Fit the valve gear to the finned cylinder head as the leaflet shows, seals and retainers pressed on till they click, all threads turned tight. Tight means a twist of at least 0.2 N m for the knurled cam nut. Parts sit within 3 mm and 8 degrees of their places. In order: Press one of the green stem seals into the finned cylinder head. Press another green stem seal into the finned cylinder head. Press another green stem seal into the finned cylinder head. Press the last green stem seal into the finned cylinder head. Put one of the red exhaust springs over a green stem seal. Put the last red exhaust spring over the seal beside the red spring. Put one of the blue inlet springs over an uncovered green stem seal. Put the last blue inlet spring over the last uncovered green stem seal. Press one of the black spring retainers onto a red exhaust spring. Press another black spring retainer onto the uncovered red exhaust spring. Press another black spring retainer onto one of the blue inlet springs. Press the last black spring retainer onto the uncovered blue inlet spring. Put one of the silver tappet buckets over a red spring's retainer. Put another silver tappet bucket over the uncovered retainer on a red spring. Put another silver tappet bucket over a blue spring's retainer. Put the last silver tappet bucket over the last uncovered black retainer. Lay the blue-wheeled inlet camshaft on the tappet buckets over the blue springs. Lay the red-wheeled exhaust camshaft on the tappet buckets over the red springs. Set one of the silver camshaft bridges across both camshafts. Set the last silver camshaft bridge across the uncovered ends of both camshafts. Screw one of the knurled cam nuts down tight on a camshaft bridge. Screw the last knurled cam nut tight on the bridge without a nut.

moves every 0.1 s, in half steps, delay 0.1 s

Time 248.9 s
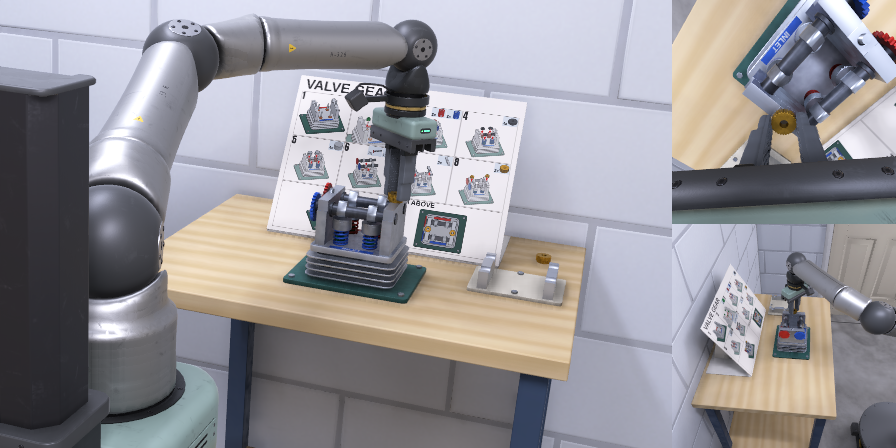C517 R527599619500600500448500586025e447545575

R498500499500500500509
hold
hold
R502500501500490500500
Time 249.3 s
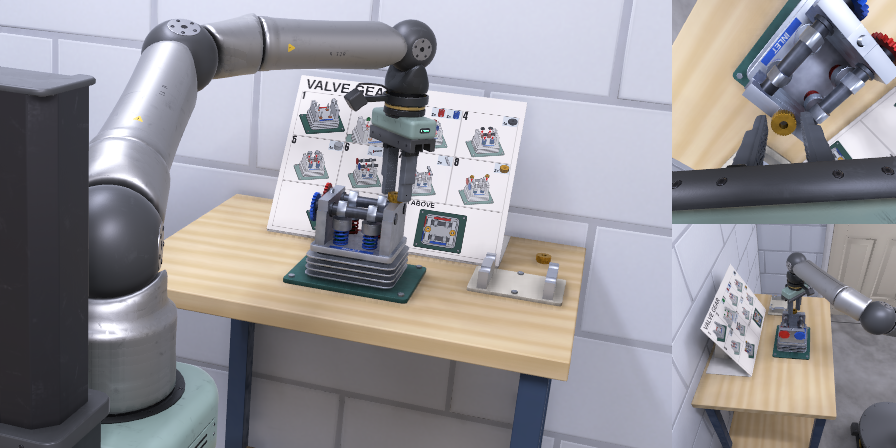C517 R526599618500600500449500586034e447545575

R502500501500452500500
R500502500500412500500e504488495
R498500499498396499500
R500500500500394500500
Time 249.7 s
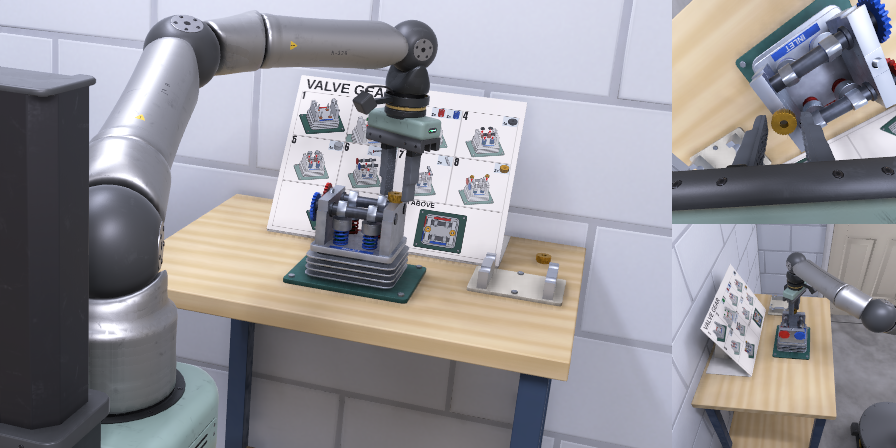C517 R527600619500600500422500563034e448544574

R500498500500394500500e505482493
R501500498500394500500
R500502500500392500500
R503500499500394500500e508482490
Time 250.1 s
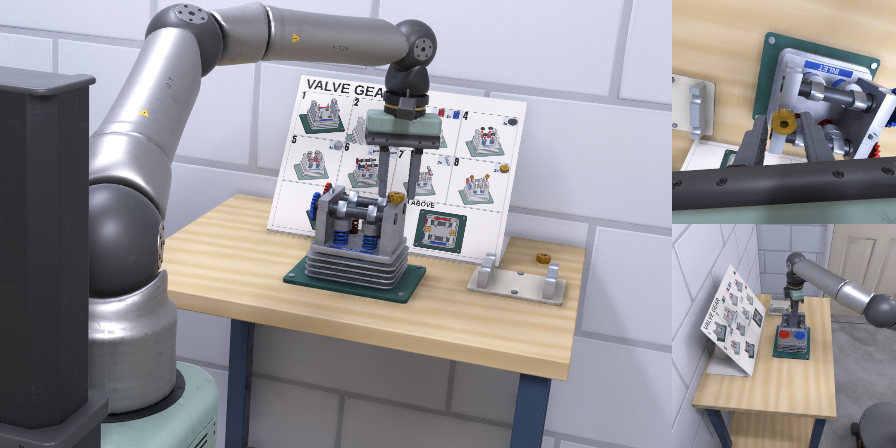C517 R526600619500600500401500487034e449540572

R500498500500394500500
R497500501500394500500
R500498500500394500500e509480488
R500500500500394500500
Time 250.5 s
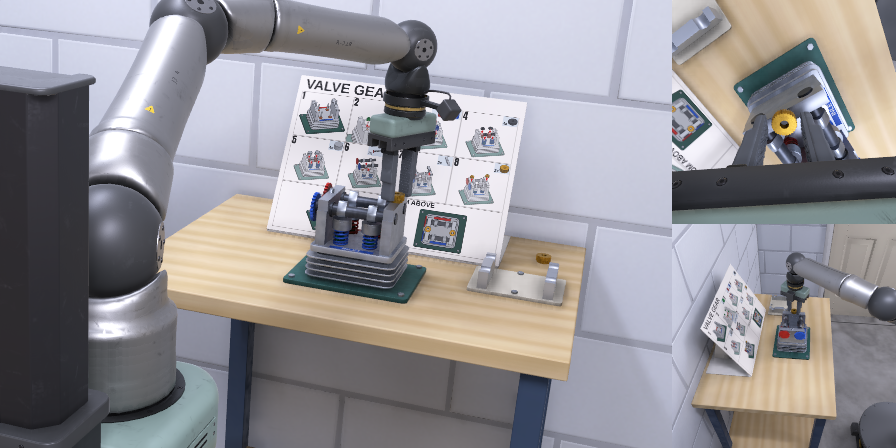C517 R526600619500600500441500419034e451535569

R500500500500394500500
R501500498500394500500e511482489
R500500500500394500500
R499500502500394500500
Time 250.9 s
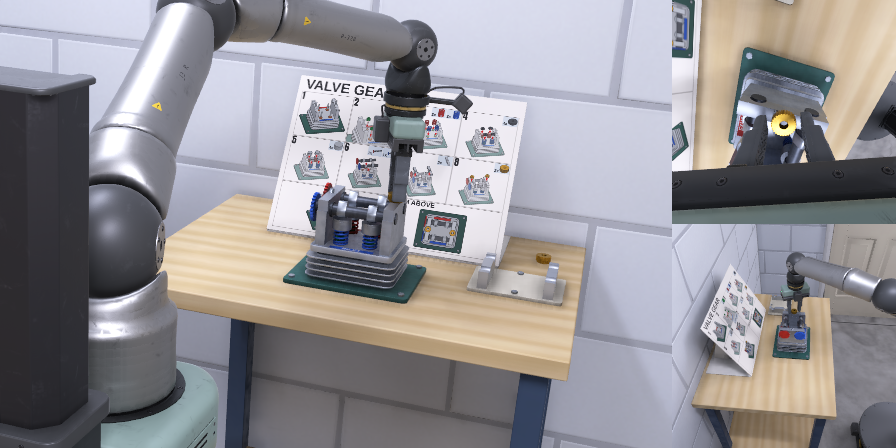C517 R527600618500600500519500402034e453530567

R500498500500394500500e514484486
R500500500500394500500
R500500500500394500500
R503498499500394500500e514482486
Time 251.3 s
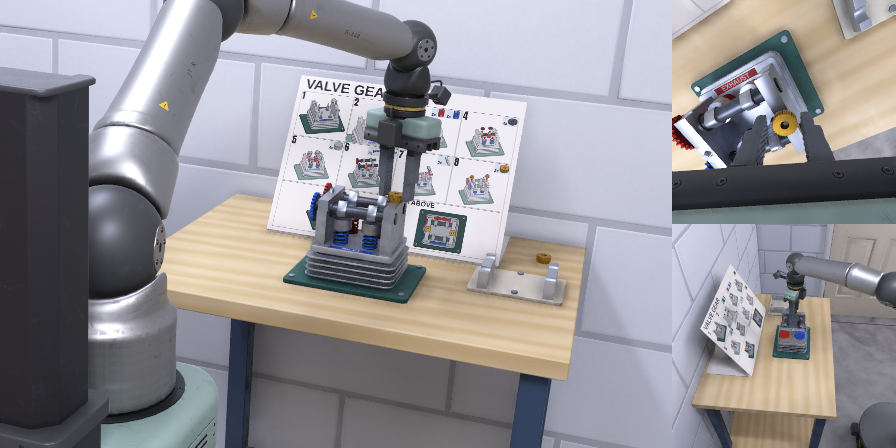C517 R526600619500600500584500446034e456526563

R500500500500394500500
R497502501500394500500
R500500500500394500500e516486485
R500500500500394500500
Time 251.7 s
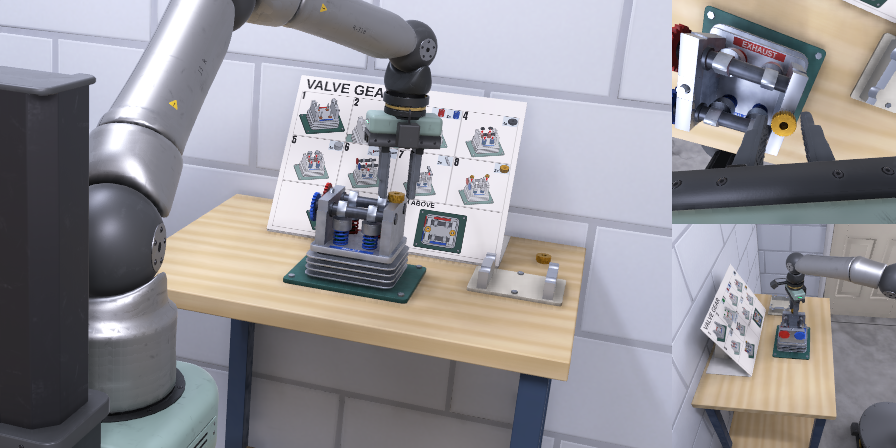C517 R527600618500600500597500524034e460522560

R500500500500394500500
R500500500500394500500e516488485
R500498500500394500500
R500500500500394500500
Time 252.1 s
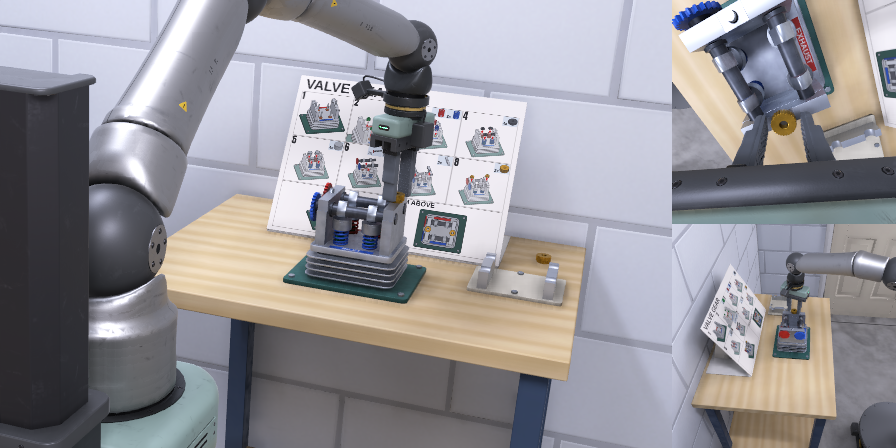C517 R526600618500600500549500587034e464520557

R502500501500394500500e516492485
R500500500500394500500
R500500500500394500500
R501500498502404501500e528488476
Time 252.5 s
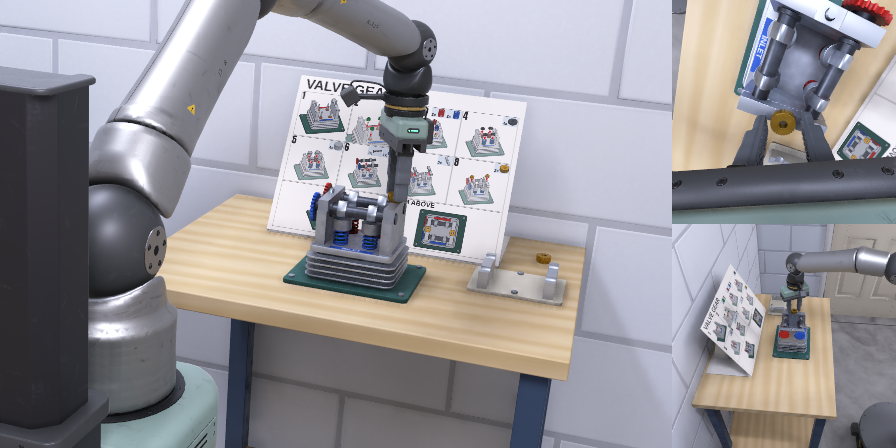C517 R526600619500600500471500596034e468518553

R500498500502444501500
R500498500500482500500
hold
hold
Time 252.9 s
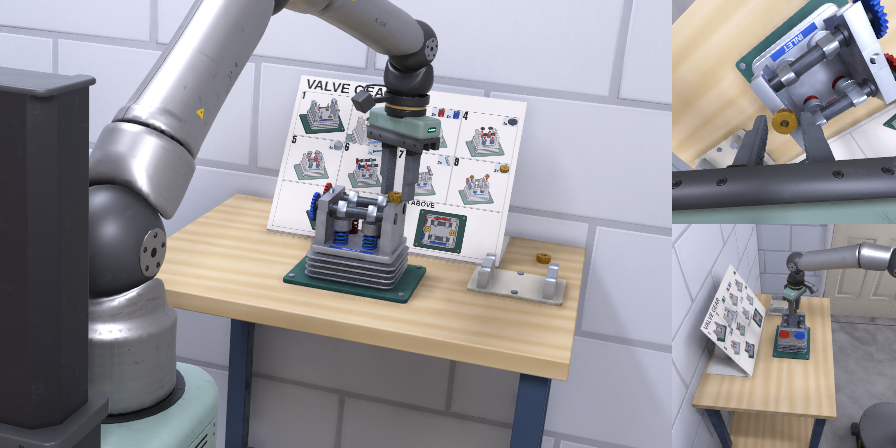C517 R527599618500600500432500573034e472516550

R500500500500502500467
hold
hold
hold
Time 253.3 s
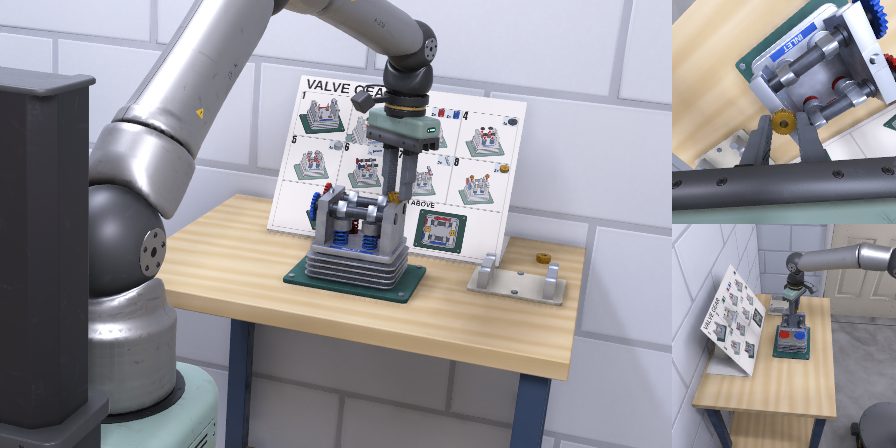C517 R527599619500600500432500573025e472516550

R500500500500510500500e506498496
R500502500500548500500e508498495
R500502500500586500500
R500502500500602500500
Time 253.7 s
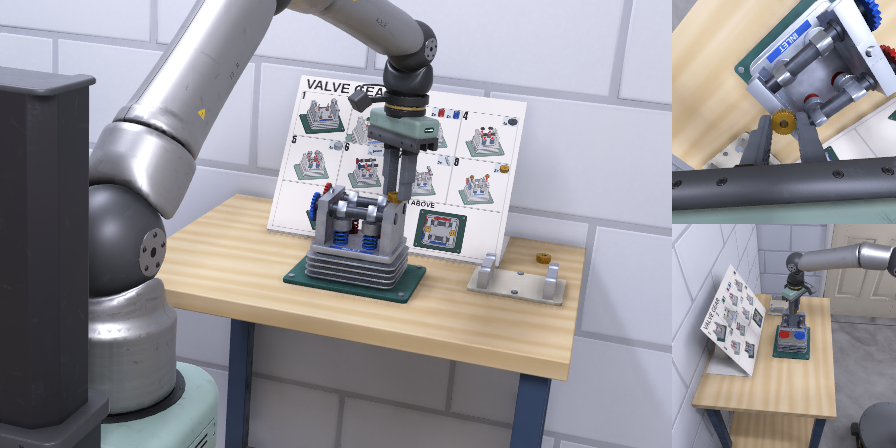C517 R527599619500600500444500583025e473516550

R500502500500604500500
R500502500500604500500
R500502500500604500500e477508517
R500502500500604500500
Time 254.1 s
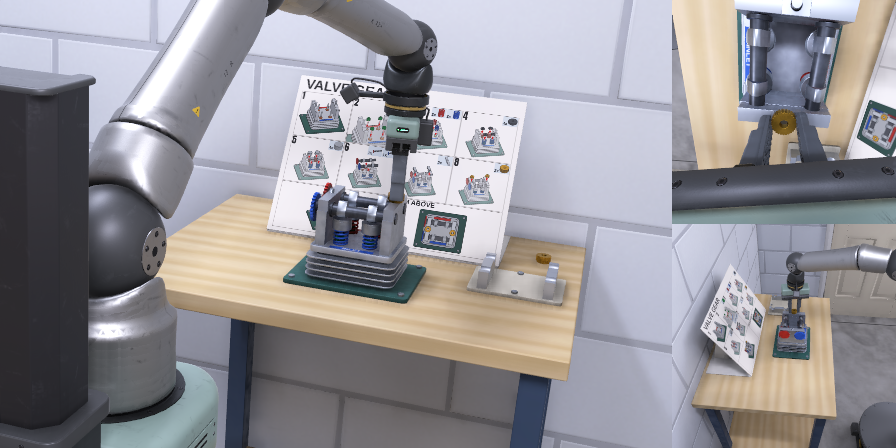C517 R527600618500600500519500598025e470517552

R499502502500604500500
R499502502500604500500
R499502502500604500500e479514518
R499502502500604500500
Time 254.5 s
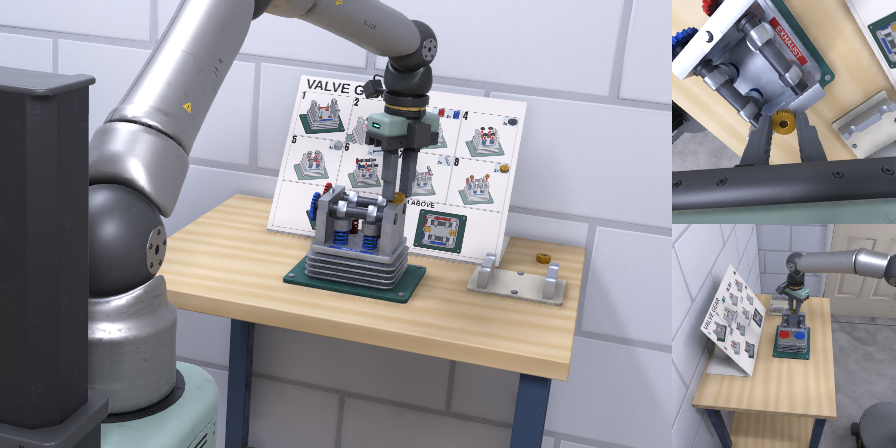C517 R527600618500600500584500555025e465519555

R499502502500604500500
R499502502500604500500
R501502503500604500500e480516518
R501502503500604500500
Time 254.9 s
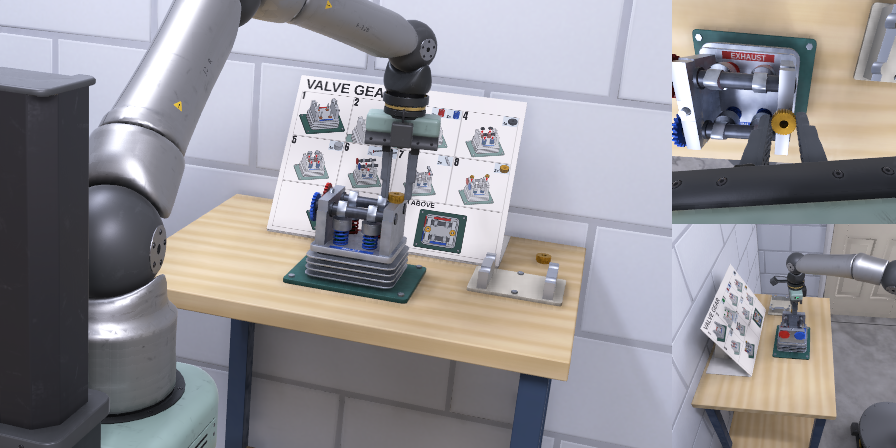C517 R526600618500600500598500478025e461521559

R501502503500604500500
R502502501500604500500e481520516
R502502501500604500500
R502502501500604500500
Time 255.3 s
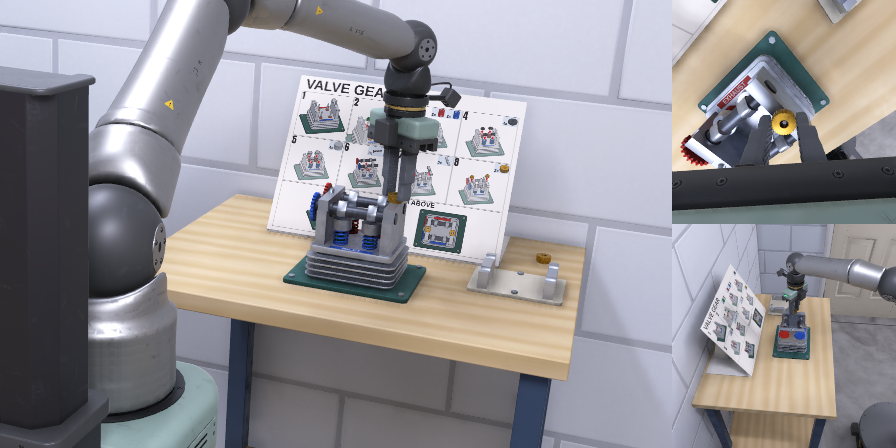C517 R526600618500600500553500415025e457525563

R502502501500604500500
R502502501500604500500e483522517
R502502501500606500500
R502502501498604499500
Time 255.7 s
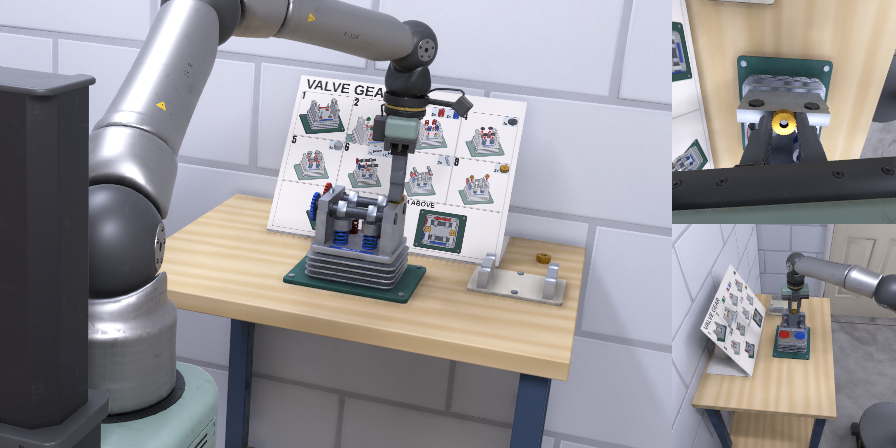C517 R526600618499600500477500403025e454529566

R502502501498604499500
R502502501500604500500e486524514
R502502501500604500500
R502502501498604499500
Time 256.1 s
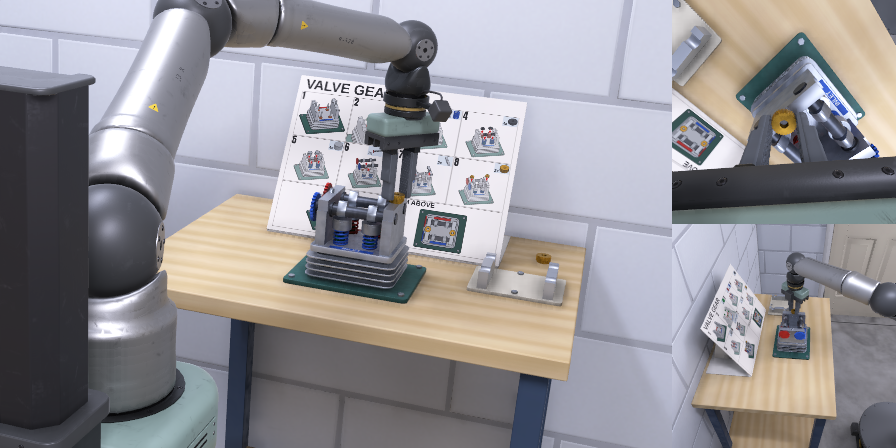C517 R526600619499600500414500449025e451534569

R500502500500604500500
R500502500500604500500e489524513
R500502500500596500500
R500502500500558500500
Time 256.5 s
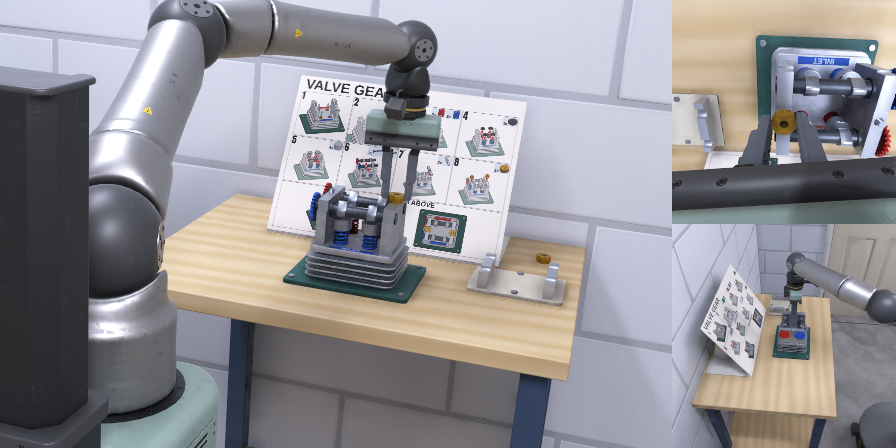C517 R526600619500600500403500525025e449538571

R500500500500520500500
hold
hold
R500500500500536500500
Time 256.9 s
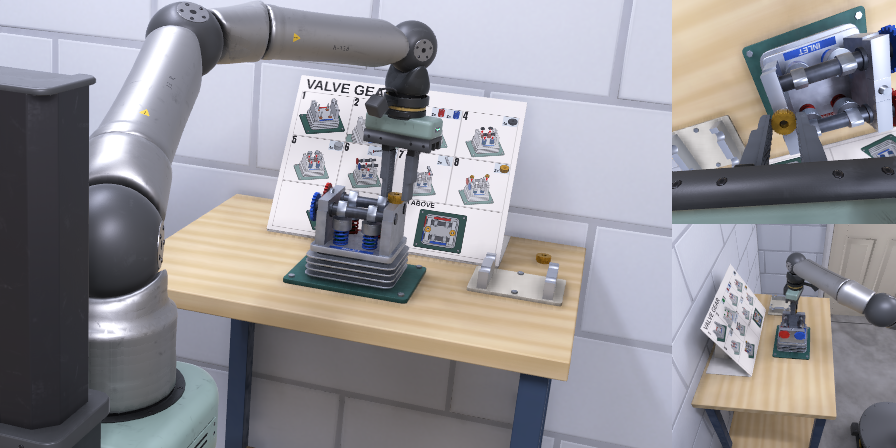C517 R527600619500600500412500548024e449540572

R500500500500564500500
R500500500500548500500
hold
hold
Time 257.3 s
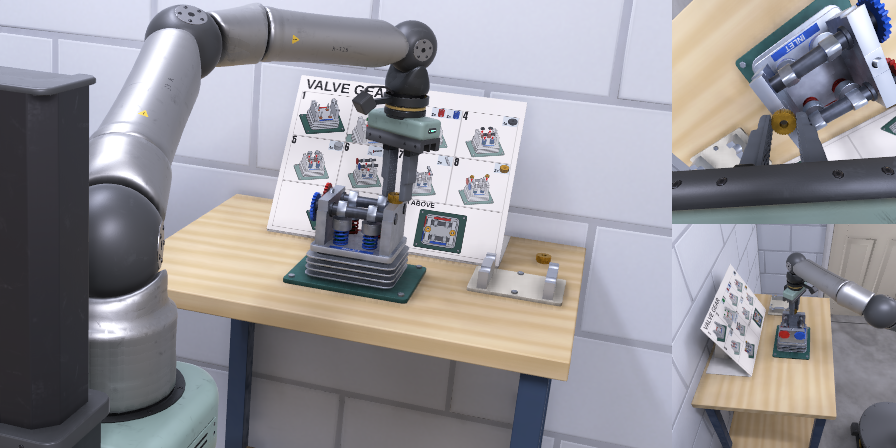C517 R527600619500600500431500572024e448541573

hold
R500502500500524500500e498512506
R500502500500544500500e493534514
R500500500500534500500
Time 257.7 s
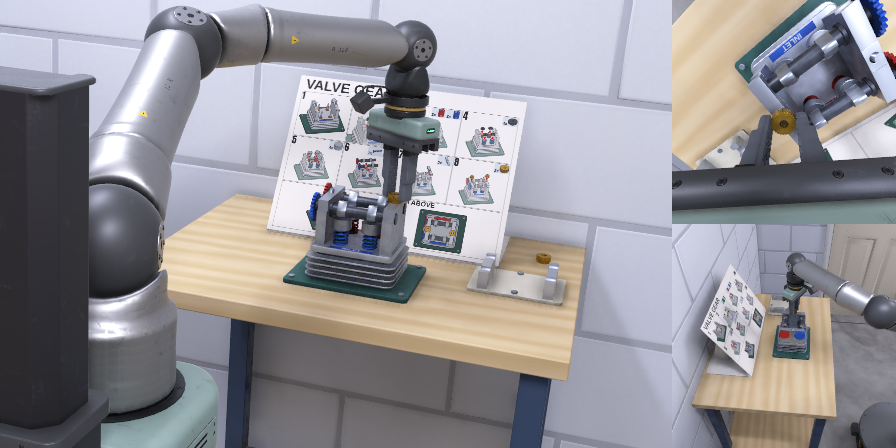C517 R527600619500600500436500577025e448542573

Re497516507
hold
hold
R498500499500502500512
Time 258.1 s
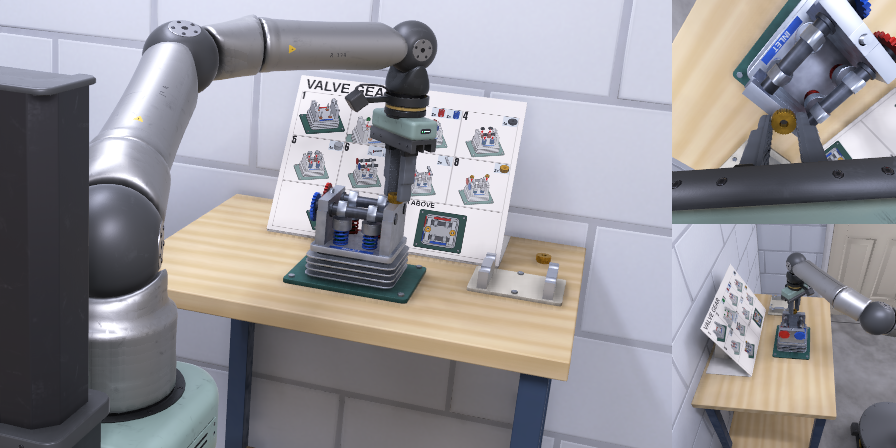C517 R527600619500600500448500585025e447546575

hold
R500500500
hold
R502496501
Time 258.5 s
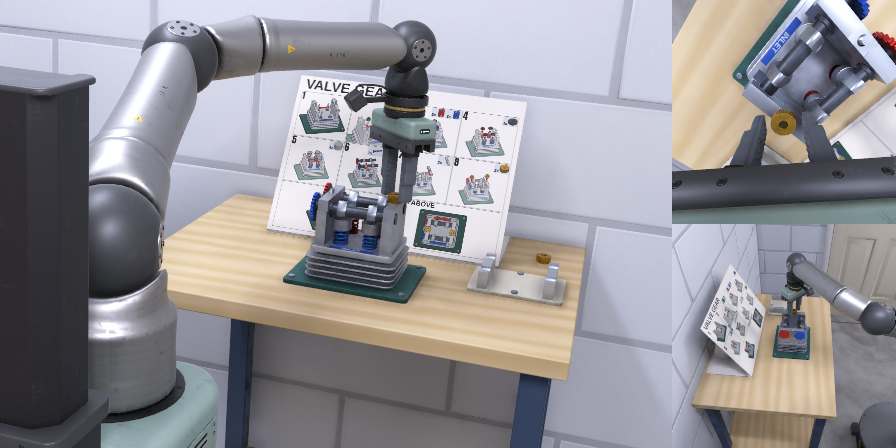C517 R526600619500600500449500586037e447546575

R507474503503498499500
R516450508505496498500
R540444524514492492500e529482490
R564450539524486488500e542488490
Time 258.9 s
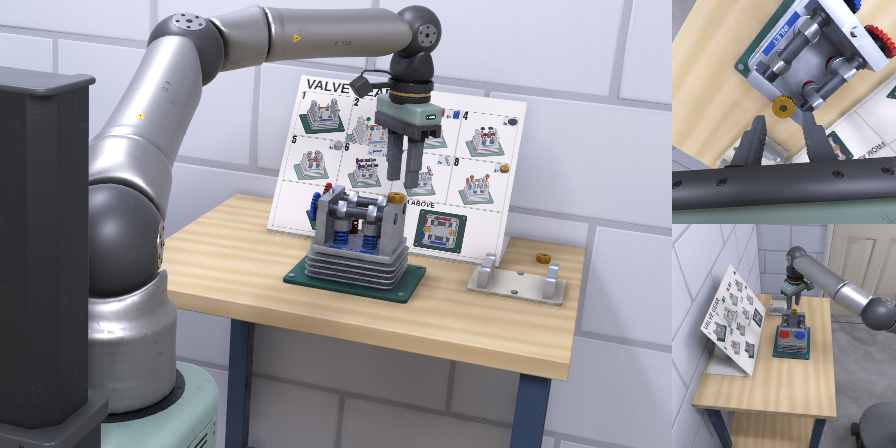C517 R529592620502600504447498585037e449543574

R576462543528484483500
R578474544529484481500
R577486546529482481500
R579492544527482480505
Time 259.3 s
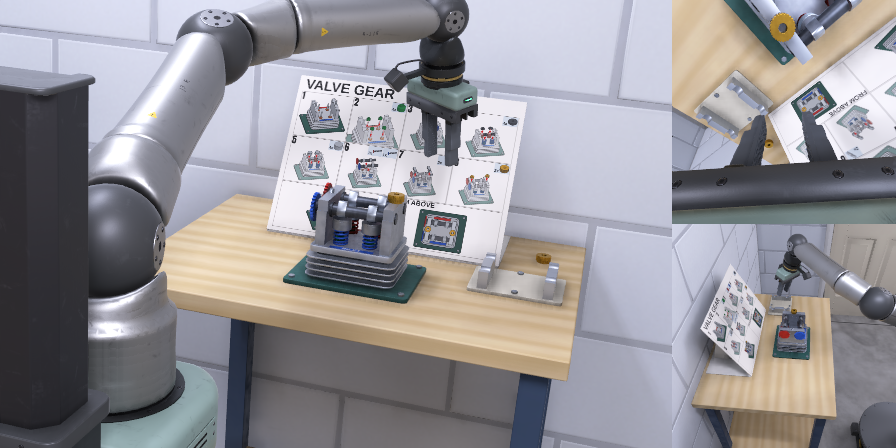C517 R546585630513596524436489576037e459541572

R578498544527484478500
R577504546527484478500e542520496
R579510546527484478500e546528496
R581518547526486476500e548530497
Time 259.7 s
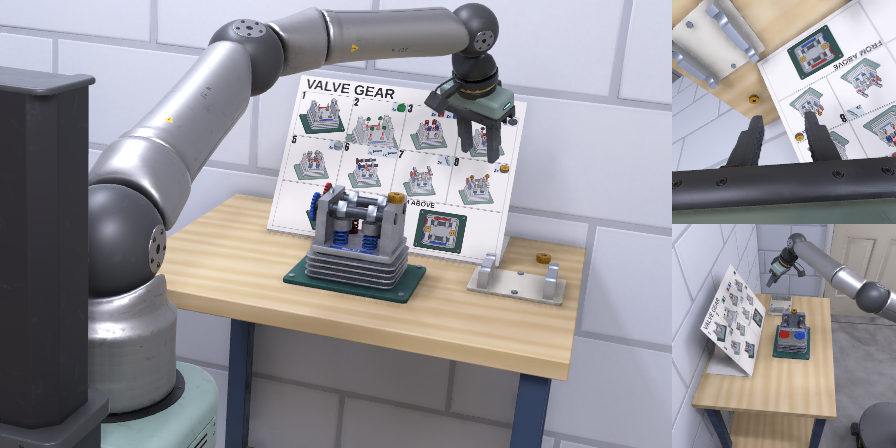C517 R563585639523587545425487565042e469543570

R579524546526486476500e547534494
R577534546524486475500
R578544544525488473500
R576554543525490473500
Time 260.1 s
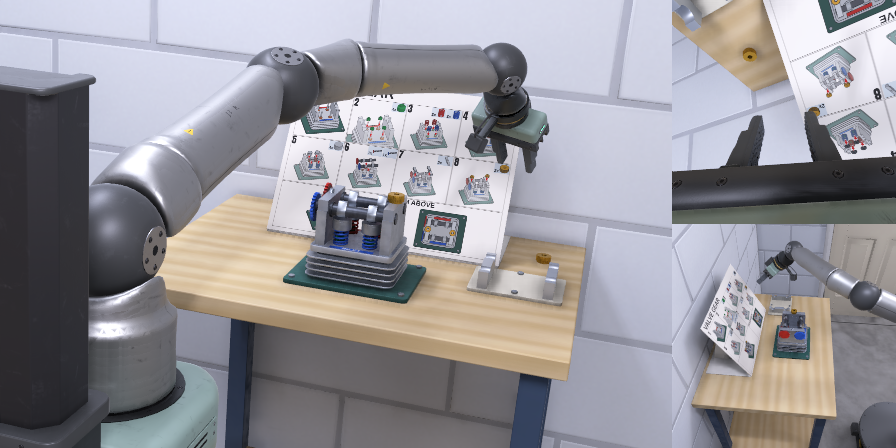C517 R580591649532572562416490554042e481551569

R571570539522490476500
R564584534519492477500
R548594526515494482500
R533598521511496487500
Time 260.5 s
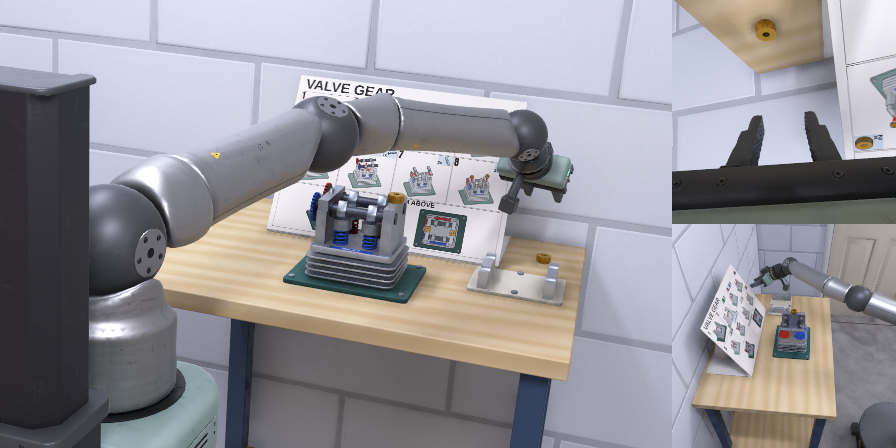C517 R594606657538555574412498547042e495565565

R519586511507498492500e532572482
R509566505e518552485
R501534503
hold
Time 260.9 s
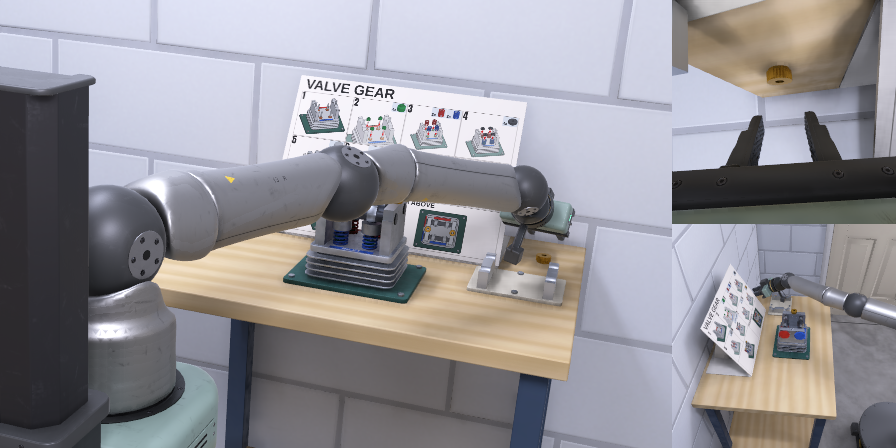C517 R598622660540550577411500546042e503580560

hold
hold
R500514500
R499528502
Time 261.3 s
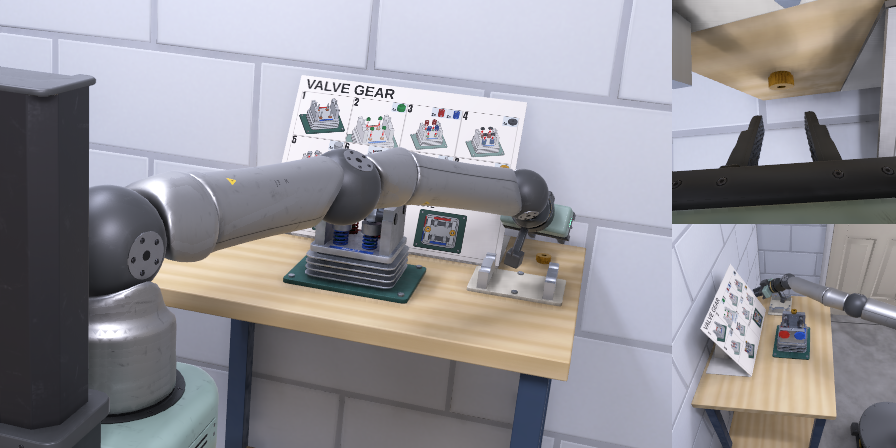C517 R598623660540550577411500546042e504581560

R500536500
R498534499
R500526500
R500516500
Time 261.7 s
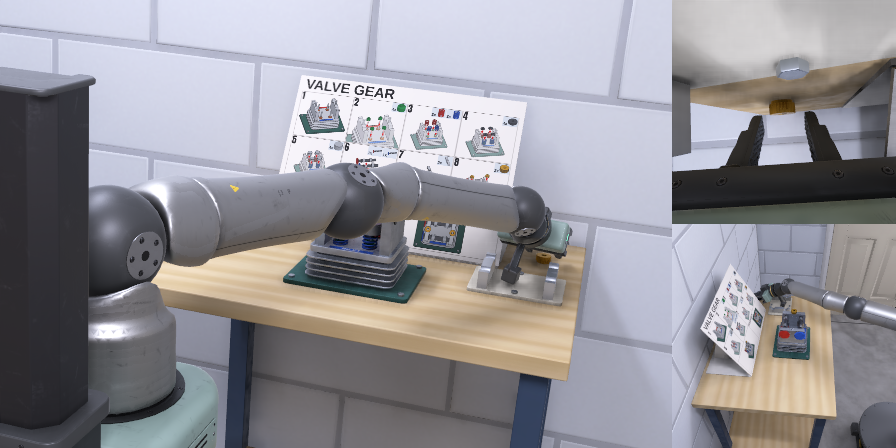C517 R598630660540550577411500546042e505586559

R501510498
hold
hold
R499498502500500500460
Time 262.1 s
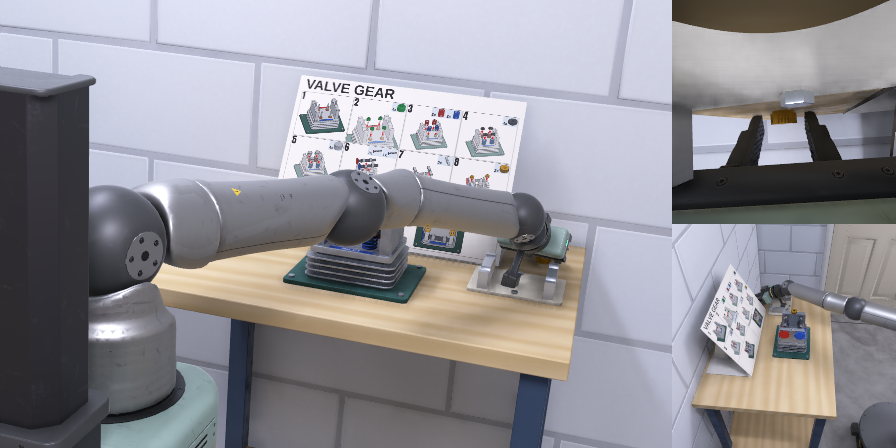C517 R598632659540550577411500546042e506587558

hold
hold
hold
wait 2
R498474495
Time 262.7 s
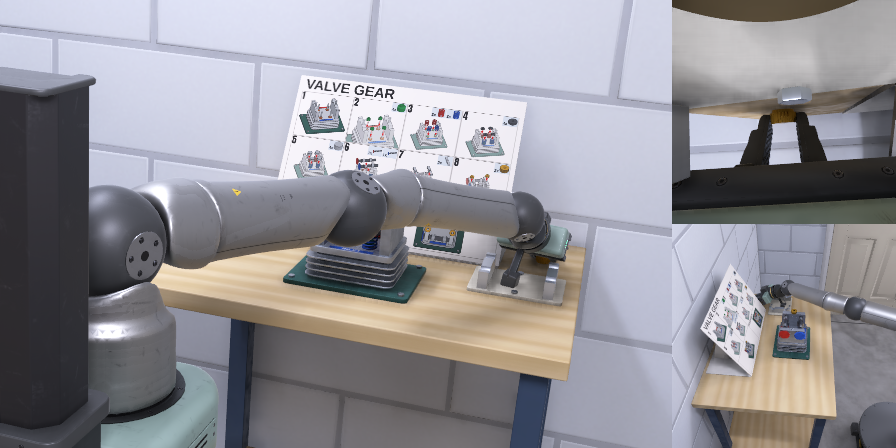C517 R598632660540550577411500546024e506588558

R490448488500498500500e455440541
R474440473500496500500e434420550
R464448459500494500500e424414544
R451454448500492500500
